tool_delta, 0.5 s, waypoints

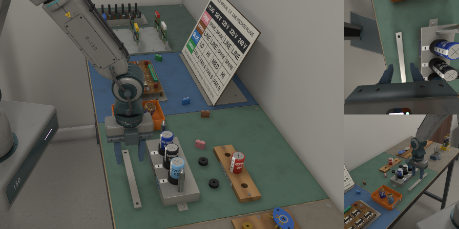R -78 678 736, -1 100 0, 97 1 23, 46. Base. Camera 1592, 3 59 81, 100 -4 0

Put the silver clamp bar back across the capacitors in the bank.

R502501548500500499500 B500500500
